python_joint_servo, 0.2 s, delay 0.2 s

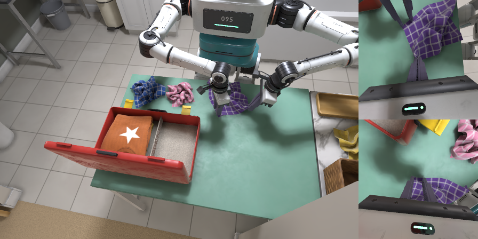R joints 95 8 -99 93 -86 81 -34, 403 31 28, 0 0 -100, -87 -49 0, 28. L joints 94 65 -100 128 95 -67 -22, 361 177 39, 3 -31 -95, -99 -11 0, 2. Torso joints 284. Base. Camera 979 109 932, -46 -23 -86, -29 95 -9
right.servo_j([1.653, 0.131, -1.730, 1.630, -1.493, 1.421, -0.593])
right.gripper.move(0.028)
left.servo_j([1.648, 1.135, -1.747, 2.233, 1.654, -1.171, -0.390])
left.gripper.move(0.002)
torso.move(0.284)
base.move(0.000, 0.000, 0.000)

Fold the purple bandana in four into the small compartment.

right.servo_j([1.636, 0.133, -1.745, 1.630, -1.512, 1.405, -0.595])
left.gripper.move(0.000)
